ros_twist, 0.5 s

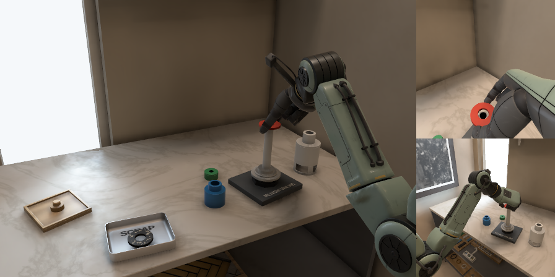R 633 -12 191, 47 32 -83, 56 -83 0, 32, tips 19 20 148, 20 89 150, 8 54 75, -13 52 68. Base. Camera -132 484 550, 84 -35 -41, -38 -92 1

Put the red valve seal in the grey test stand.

twist: {linear: {x: 0.000, y: 0.000, z: -0.130}, angular: {x: 0.00, y: 0.00, z: 0.00}}
gripper: {position: 0.017}
thumb: {thumb_x: 0.002, thumb_y: 0.001, thumb_z: 0.000}
index: {index_x: 0.000, index_y: 0.000, index_z: 0.000}
middle: {middle_x: 0.000, middle_y: 0.000, middle_z: 0.000}
ring: {ring_x: 0.000, ring_y: 0.000, ring_z: 0.000}
cmd_vel: {linear: {x: 0.000, y: 0.000}, angular: {z: 0.000}}
